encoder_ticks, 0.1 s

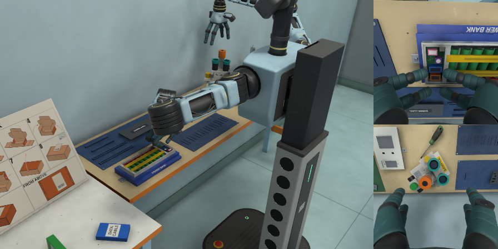R joints 123 45 -106 82 -68 101 126, 511 -256 317, 0 0 -100, 0 100 0, 112, tips 19 -66 131, 19 66 131, -19 66 131, -19 -66 131. L joints 72 86 -94 135 -114 72 144, 350 298 39, 13 1 -99, -1 100 1, 21, tips 19 18 109, 19 -19 108, -19 -14 108, -19 14 108. Torso joints 634. Base. Camera -564 1216 901, 56 -66 -51, -75 -66 3
3449,2557,842,2979,1273,3197,3481,112,19,-66,131,19,66,131,-19,66,131,-19,-66,131,2871,3022,974,3586,753,2863,3691,21,19,18,109,19,-19,108,-19,-14,108,-19,14,108,634,0,0,2048

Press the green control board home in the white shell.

3449,2556,842,2979,1273,3197,3481,112,19,-66,131,19,66,131,-19,66,131,-19,-66,131,2879,3002,986,3558,860,2932,3655,19,19,18,108,19,-17,109,-19,-18,109,-19,18,109,634,0,0,2048
